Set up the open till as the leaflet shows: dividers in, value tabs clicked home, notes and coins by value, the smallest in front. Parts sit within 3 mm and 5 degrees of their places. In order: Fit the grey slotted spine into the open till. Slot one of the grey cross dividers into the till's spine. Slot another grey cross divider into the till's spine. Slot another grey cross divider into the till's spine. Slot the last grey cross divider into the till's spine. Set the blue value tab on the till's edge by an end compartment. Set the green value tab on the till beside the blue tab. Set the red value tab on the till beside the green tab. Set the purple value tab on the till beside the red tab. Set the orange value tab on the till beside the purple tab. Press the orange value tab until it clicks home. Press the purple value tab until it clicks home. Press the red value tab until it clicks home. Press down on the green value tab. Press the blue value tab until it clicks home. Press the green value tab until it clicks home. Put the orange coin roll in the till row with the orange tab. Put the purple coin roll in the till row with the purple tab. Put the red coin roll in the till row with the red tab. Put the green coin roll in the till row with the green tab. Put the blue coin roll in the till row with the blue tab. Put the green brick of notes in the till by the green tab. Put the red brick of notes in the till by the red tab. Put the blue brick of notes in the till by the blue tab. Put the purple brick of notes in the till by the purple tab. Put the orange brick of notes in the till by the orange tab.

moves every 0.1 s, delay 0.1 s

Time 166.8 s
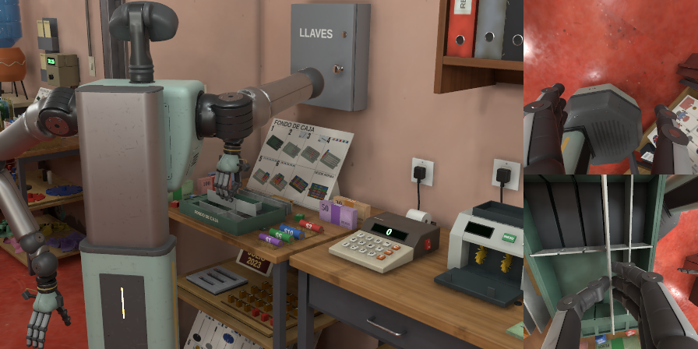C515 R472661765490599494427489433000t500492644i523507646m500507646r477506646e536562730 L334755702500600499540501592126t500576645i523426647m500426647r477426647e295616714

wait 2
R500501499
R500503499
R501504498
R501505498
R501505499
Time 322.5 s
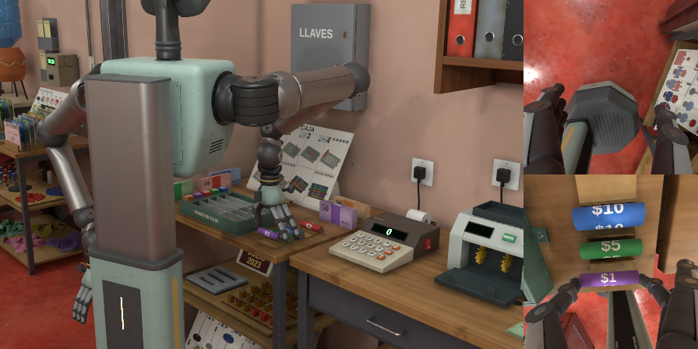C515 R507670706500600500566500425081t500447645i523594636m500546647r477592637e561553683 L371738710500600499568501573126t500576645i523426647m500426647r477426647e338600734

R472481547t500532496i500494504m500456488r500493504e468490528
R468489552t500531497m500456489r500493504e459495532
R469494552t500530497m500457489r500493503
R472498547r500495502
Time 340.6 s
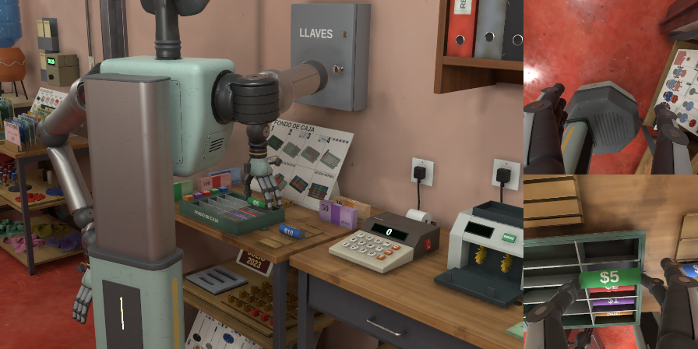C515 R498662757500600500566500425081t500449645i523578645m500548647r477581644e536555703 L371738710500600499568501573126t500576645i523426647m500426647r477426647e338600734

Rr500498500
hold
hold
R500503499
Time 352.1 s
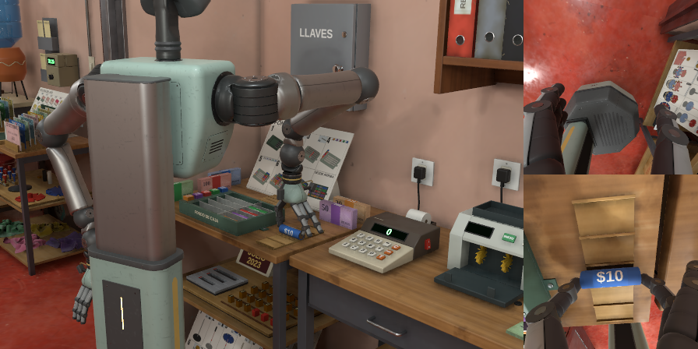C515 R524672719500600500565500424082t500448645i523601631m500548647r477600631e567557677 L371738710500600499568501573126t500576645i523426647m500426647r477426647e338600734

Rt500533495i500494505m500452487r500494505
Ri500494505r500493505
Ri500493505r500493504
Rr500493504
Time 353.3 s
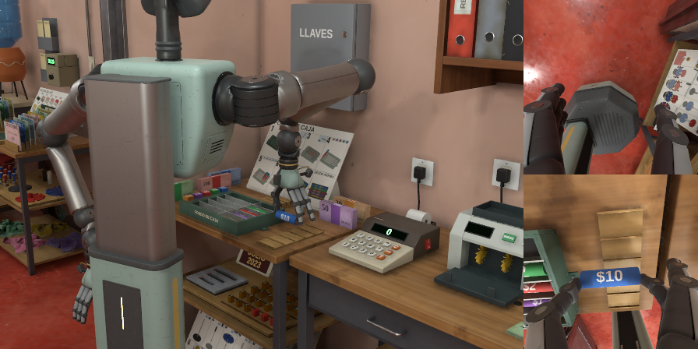C515 R520661728500600500565500424081t500449645i523583643m500548647r477578645e563550681 L371738710500600499568501573126t500576645i523426647m500426647r477426647e338600734

R475493558i500496502e455502539
R476497554
R478501548
R484504535
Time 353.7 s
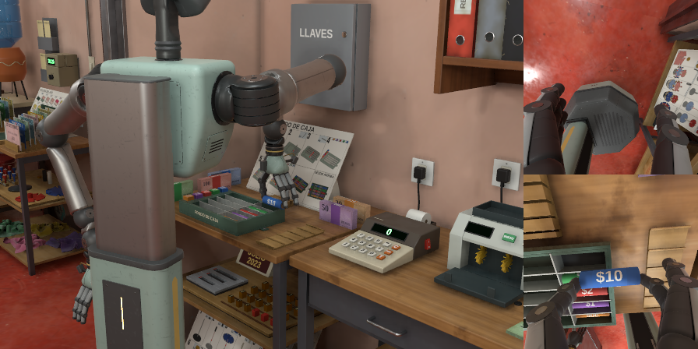C515 R511658750500600500566500425081t500449645i523580644m500547647r477577645e545551697 L371738710500600499568501573126t500576645i523426647m500426647r477426647e338600734

R493507517
R499507505
hold
hold
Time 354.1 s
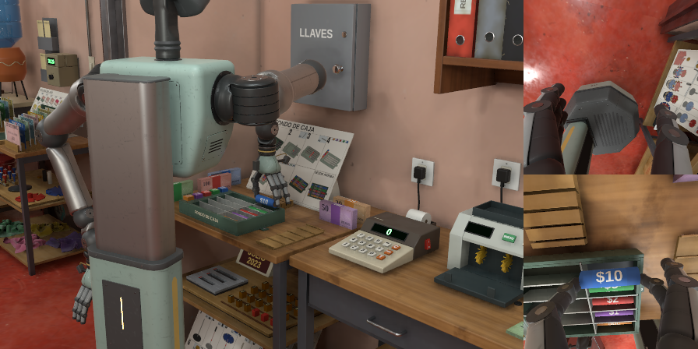C515 R505661763500600500566500425081t500448645i523578645m500547647r477577645e535555703 L370738710500600499568501573126t500576645i523426647m500426647r477426647e338600734

hold
R500498499
hold
hold
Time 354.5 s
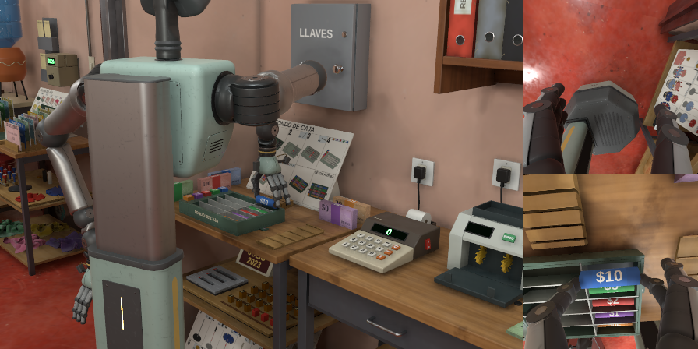C515 R505662763500600500566500425081t500448645i523578645m500547647r477577645e535555703 L371738710500600499568501573126t500576645i523426647m500426647r477426647e338600734

hold
R500503498
R500508499500501499500
R501508499
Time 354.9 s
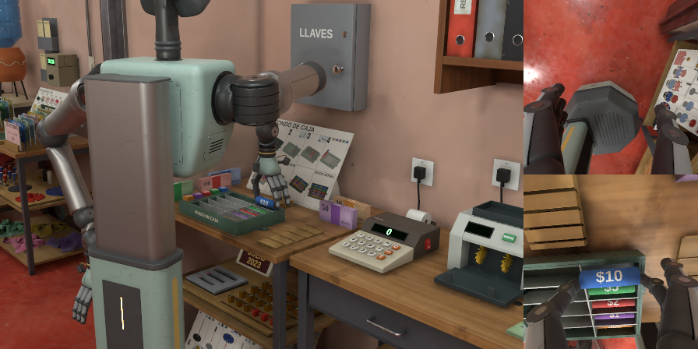C515 R505662763500600500566500425081t500448645i523578645m500547647r477577645e535555703 L371738710500600499568501573126t500576645i523426647m500426647r477426647e338600734

R501505499
hold
hold
hold
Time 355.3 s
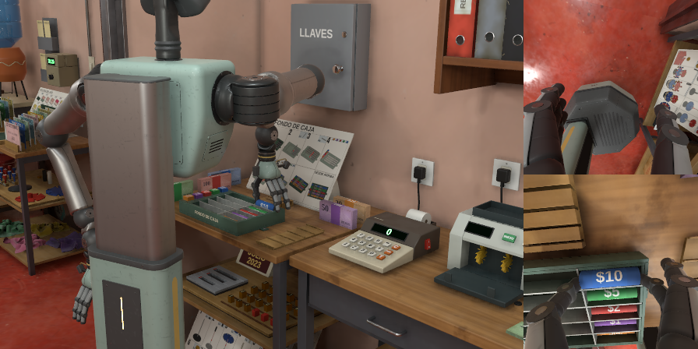C515 R505666763501600500565500424081t500448645i523578645m500547647r477577645e533558704 L371738710500600499568501573126t500576645i523426647m500426647r477426647e338600734

hold
R500499499t500525498m500463493
Rt500508500m500487499
R500499498t500499500m500500501
Rm500501500
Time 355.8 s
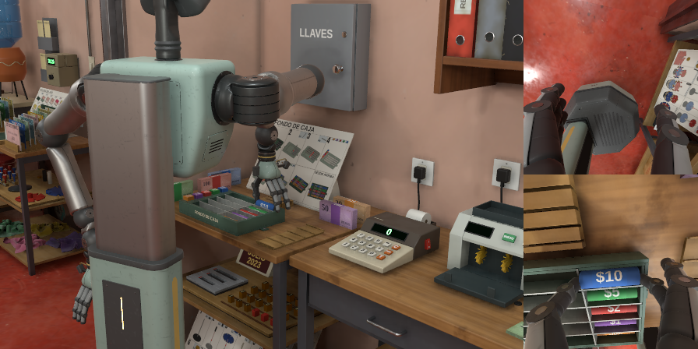C515 R505666763501600500565499424083t500447645i523578645m500548647r477577645e533558704 L371738710500600499568501573126t500576645i523426647m500426647r477426647e338600734

hold
R501499498t500499500m500501500
Rt500494500i500512494m500507500r500512494
R501496499t500494500i500514492m500508500r500514492
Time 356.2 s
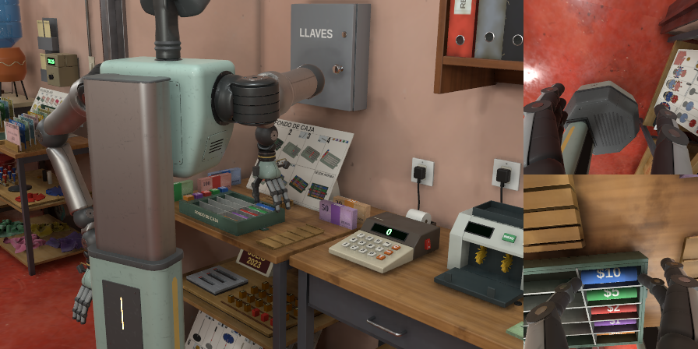C515 R505666763501600500565500424085t500447645i523579645m500549647r477578645e533558704 L371738710500600499568501573126t500576645i523426647m500426647r477426647e338600734

R500494499t500495500i500513492r500517490
R500492498i500509493r500515490
R500493498t500499500i500510492r500511492
R501495499i500509493r500506495
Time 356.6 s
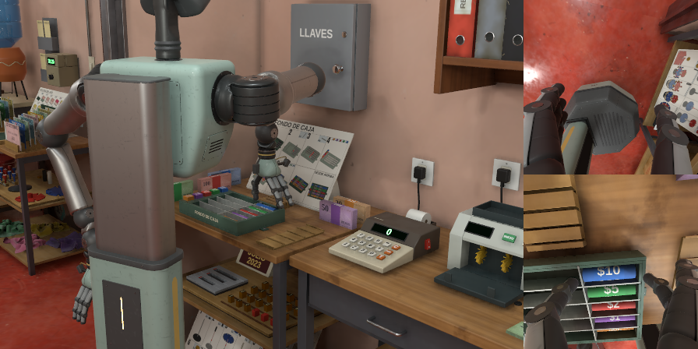C515 R505663763501600500565500424097t500441645i523594636m500556647r477598633e534556704 L371738710500600499568501573126t500576645i523426647m500426647r477426647e338600734

Rr500502498
Rr500504497
Ri500501499
Rr500503497
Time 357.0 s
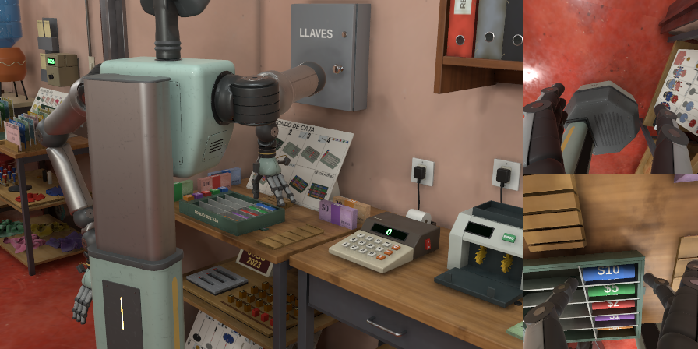C515 R505663763501600500565500424097t500441645i523602630m500556647r477600632e534556703 L371738710500600499568501573126t500576645i523426647m500426647r477426647e338600734

Rr500501499
hold
Ri500502498
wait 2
Rt500499500i500501499m500501500r500499501
Rt500495501i500494505m500506501r500492507
Rt500489501i500485510m500510501r500482513
Rt500485500i500478513m500513500r500479514
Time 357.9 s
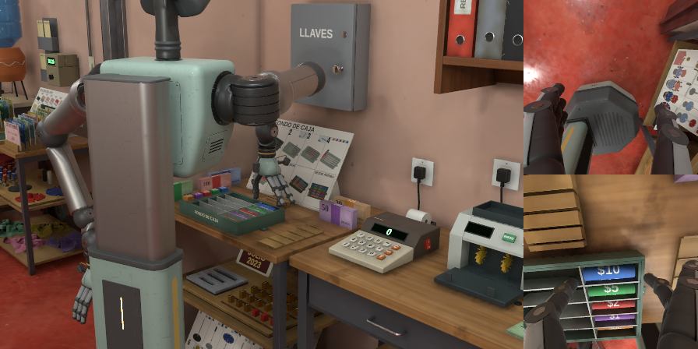C515 R505663763501600500565500424098t500441645i523600631m500557647r477602629e534556704 L371738710500600499568501573126t500576645i523426647m500426647r477426647e338600734

Rt500490500i500484509m500510499r500482510
Rt500493499m500507499r500486506
Ri500500499m500504499
hold
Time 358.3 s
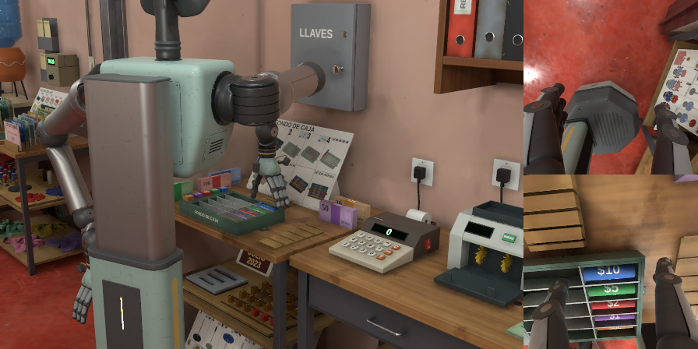C515 R505663763501600500565500424126t500427646i523576648m500571647r477580644e534556704 L371738710500600499568501573126t500576645i523426647m500426647r477426647e338600734

Ri500504497
R501496495t500503500i500498498m500496500r500496501
R503490488t500507500i500494498m500493500r500492501
R506486476t500510500i500491498m500490500r500490500
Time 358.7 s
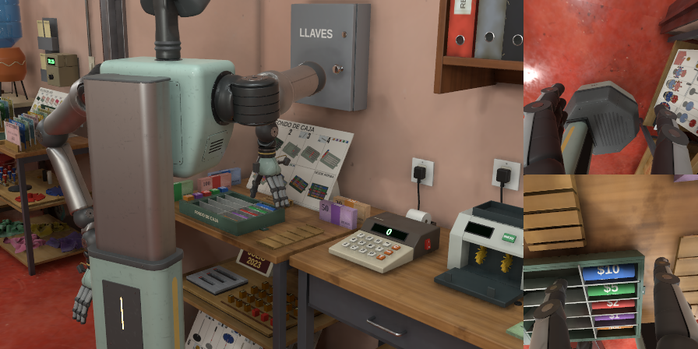C515 R505662762501600500565500424126t500426645i523573649m500573647r477574646e535555703 L371738710500600499568501573126t500576645i523426647m500426647r477426647e338600734

R509485462t500510500i500493498m500490500r500489500
R511486452t500509499i500493498m500490499r500490499
R512487447499499501500t500507499i500492499m500490500r500490500
R512488448t500506500i500491500m500489500r500489500
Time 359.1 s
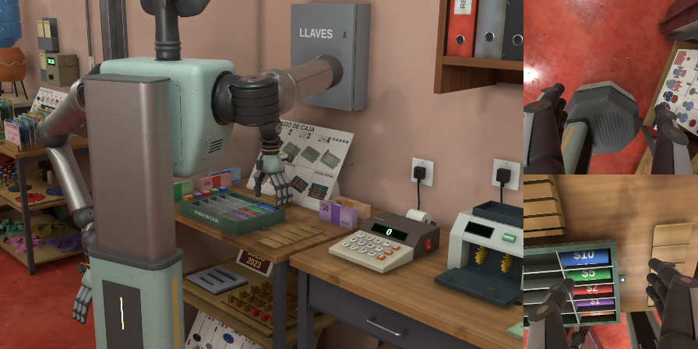C515 R508657751501600501565500424108t500436646i523562647m500561647r477562647e548550695 L371738710500600499568501573126t500576645i523426647m500426647r477426647e338600734

R512489451t500506500i500490500m500489500r500489500
R510491458t500507500i500489500m500488500r500488500
R507494469t500508500i500488500m500488500r500489500
R504496482t500509500i500488500m500488500r500489500
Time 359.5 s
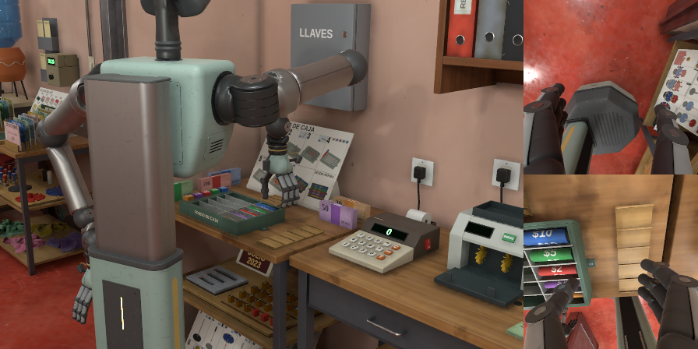C515 R514652727500600500566500425085t500444645i523549647m500547647r477547647e561546682 L371738710500600499568501573126t500576645i523426647m500426647r477426647e338600734

R502498492t500509500i500488500m500488500r500488500
Rt500510500i500489500m500489500r500488500
R500500499t500510500i500489500m500488500r500488500
Rt500510500i500488500m500495500r500495500
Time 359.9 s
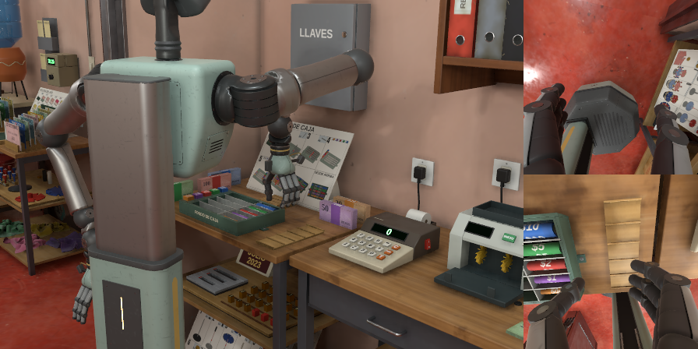C515 R515651723500600500566500425062t500453645i523536647m500533647r477533647e563545679 L371738710500600499568501573126t500576645i523426647m500426647r477426647e338600734

Rt500510500i500495500m500495500r500495500
Rt500511500i500495500m500497500r500496500
Rt500511499i500497500
Rt500502499i500499500m500499500r500499500 B500501501
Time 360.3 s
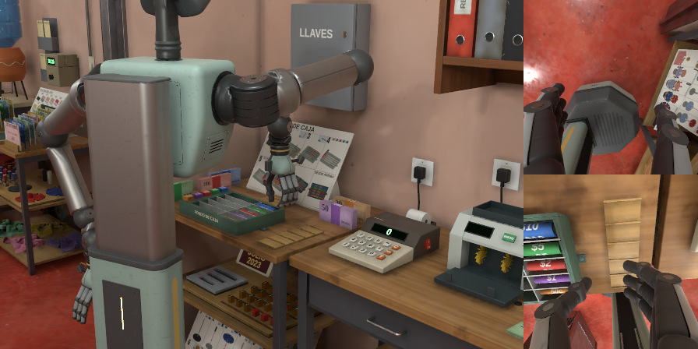C515 R515651723500600500566500425043t500464646i523526647m500525647r477526647e563545679 L371738710500600499568501573126t500576645i523426647m500426647r477426647e338600734

Rt500507498i500495499m500495499r500495499 B504508507
Rt500502500i500499500m500499500r500499500 B510521518
Rt500504500 B516535530
Rt500500501r500501500 B519545537
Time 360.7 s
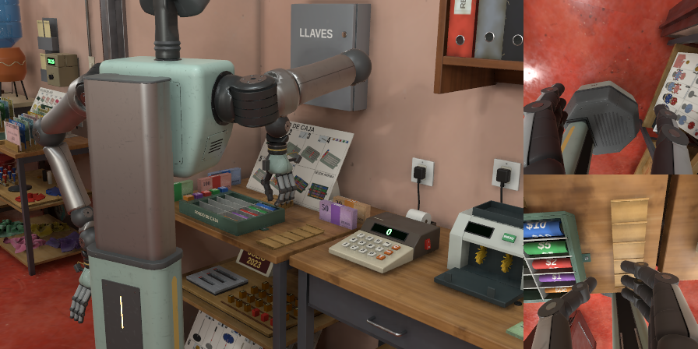C515 R511651727499600500568501426033t500471644i523523646m500522646r477522646e560545686 L367737711499600500566501575126t500576645i523426647m500426647r477426647e333600735

Rt500508498i500496499m500497499r500497499 B521547539
Rt500501500i500501500m500501500r500501500 B519542536
Rt500501500i500501500m500501500r500501500 B514532528
Rt500500501 B508518516
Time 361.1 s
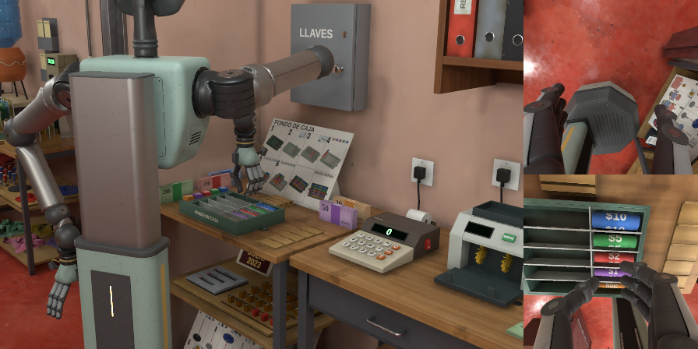C515 R484651753501600499576499435029t500475644i523522646m500522646r477522646e540545716 L344739720500600499557501582126t500576645i523426647m500426647r477426647e309600739

B504508507
Rr500501500 B508512512
B517525524
B525537535
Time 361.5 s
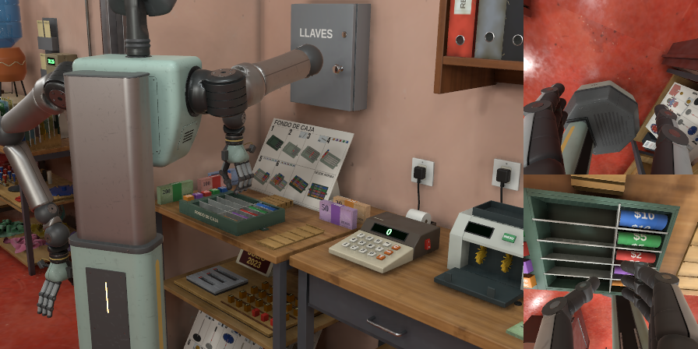C515 R478651758500600500578500437031t500474645i523523646m500523646r477523646e533545726 L338738721500600499555500584126t500576645i523426647m500426647r477426647e300600740

B528543540
B528543540
B524536534
B516524523
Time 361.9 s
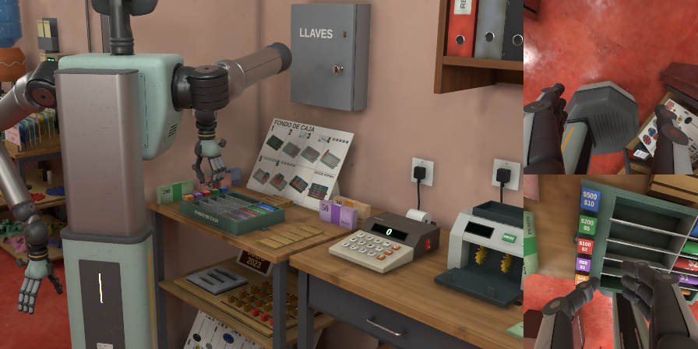C515 R450652784501600499585499447031t500475645i523523646m500523646r477524646e510545756 L317739729500600499544501590126t500576645i523426647m500426647r477426647e279600742

B506510511
hold
hold
hold
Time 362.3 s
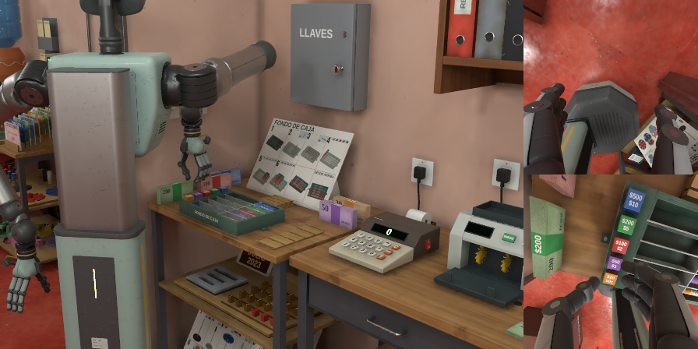C515 R441651790500600500587500451031t500475645i523523646m500523646r477524646e502545765 L310738730500600499540501592126t500576645i523426647m500426647r477426647e270600742

hold
hold
hold
hold
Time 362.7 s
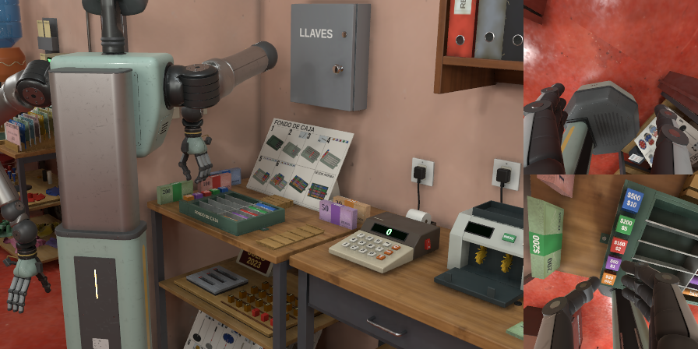C515 R441651790500600500587500451031t500475645i523523646m500523646r477524646e502545765 L310738730500600499540501592126t500576645i523426647m500426647r477426647e271600742

hold
hold
R495500507501502501500
R489502516501504502500
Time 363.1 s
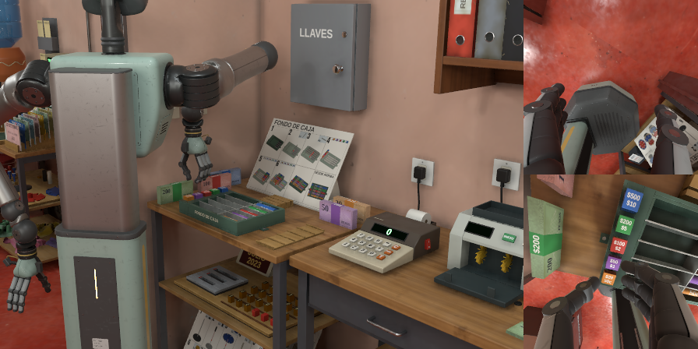C515 R441651790500600500587500451031t500475645i523523646m500523646r477524646e502545765 L310738730500600499540501592126t500576645i523426647m500426647r477426647e271600742

R484504527502509503500
R479504535504514505500
R476506539506518507500
R475507540507519507500
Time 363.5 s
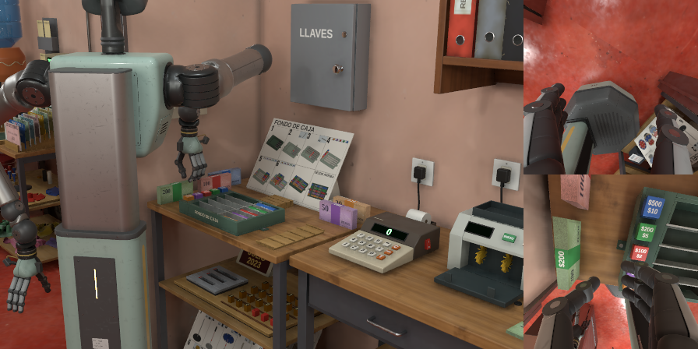C515 R436652799497600502582504442031t500475645i523523646m500523646r477524646e497548769 L310738730500600499540501592126t500576645i523426647m500426647r477426647e271600742

R478508536505513505500
R482508528503506502500
R489508516502502501500
R496508506
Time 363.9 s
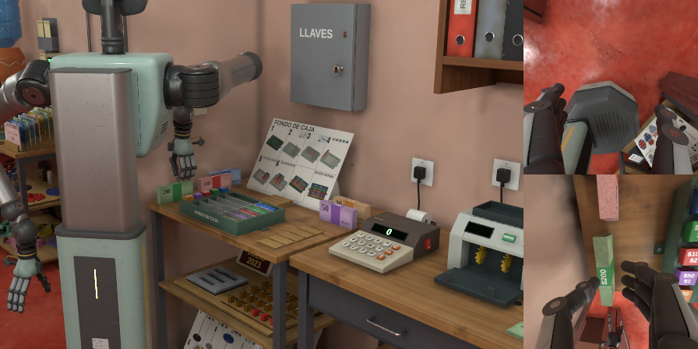C515 R425656816490599510566514426031t500475645i523523646m500523646r477524646e488554773 L310738730500600499540501592126t500576645i523426647m500426647r477426647e271600742

R501505501
hold
hold
hold
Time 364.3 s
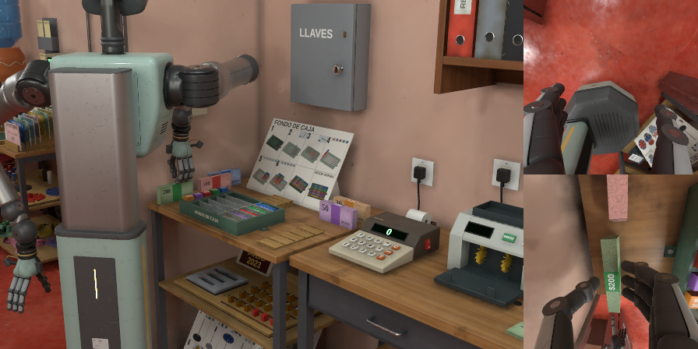C515 R423659820490599512565516426031t500475645i523523646m500523646r477524646e487556774 L310738730500600499540501592126t500576645i523426647m500426647r477426647e271600742

hold
hold
hold
R500506499500501500500
R498513499500502500500
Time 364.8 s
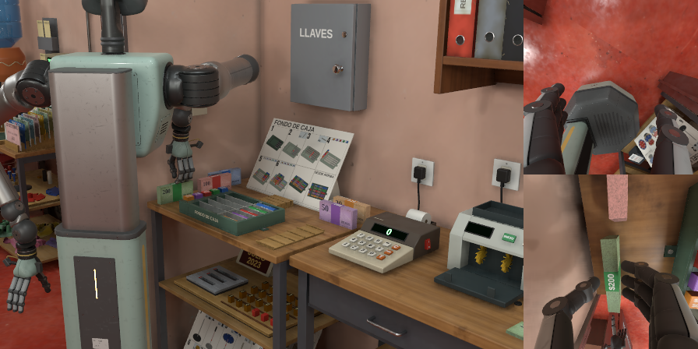C515 R423659820490599512565516426031t500475645i523523646m500523646r477524646e487556774 L310738730500600499540501592126t500576645i523426647m500426647r477426647e271600742

R498515499
R500512499
R501506499
hold
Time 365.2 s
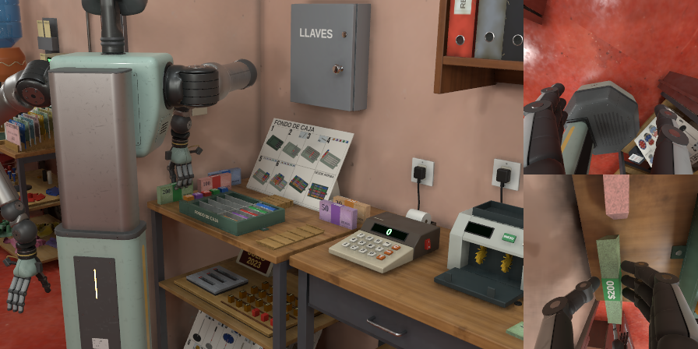C515 R422665819490599512564515425031t500475645i523523646m500523646r477524646e485560774 L310738730500600499540501592126t500576645i523426647m500426647r477426647e271600742

R501499499
hold
Rt500502500i500499500m500499500r500499500
R501500499t500505500i500495500m500496500r500495500
Rr500492500
Rt500505500i500495500m500496500r500496500
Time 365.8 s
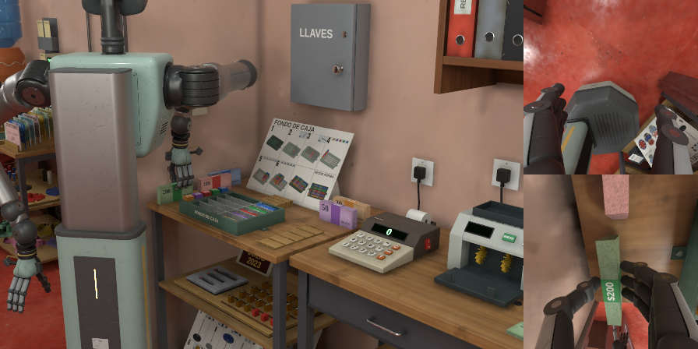C515 R422666820490599512564516425026t500477645i523521646m500521646r477521646e485560774 L310738730500600499540501592126t500576645i523426647m500426647r477426647e271600742

R501499500t500505500i500495500m500496500r500495500
Rt500500499i500495500m500496500r500501500
R501499499t500505498i500498499m500498499r500497499
Rt500516494i500493497m500494498r500492497
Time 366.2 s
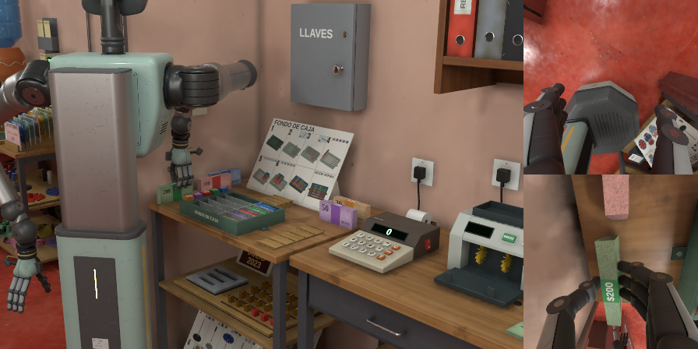C515 R423666820490599512564515425022t500478645i523518647m500518647r477519647e485561774 L310738730500600499540501592126t500576645i523426647m500426647r477426647e271600742

R501498499t500526489i500489496m500489496r500487496
R500493499500501500500t500528486i500486494m500487495r500485494
R501485498500503500500i500485495m500486495
R505472495500508500500t500525487i500485494r500484494e507482497
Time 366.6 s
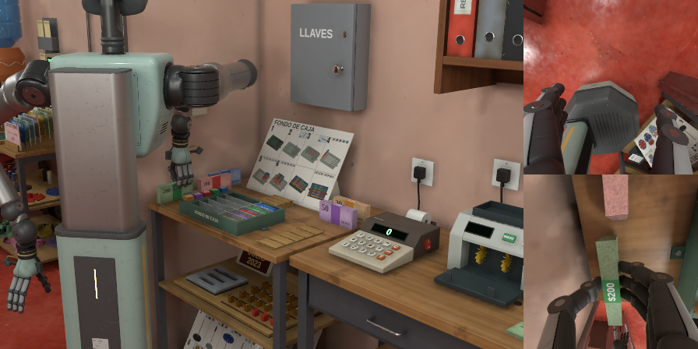C515 R423665820490599512564515424018t500482644i523518646m500518646r477519647e485560774 L310738730500600499540501592126t500576645i523426647m500426647r477426647e271600742

R510462491500515500500t500524488
R521459483499523499500
R532463475498530499500
R541473469498536500500
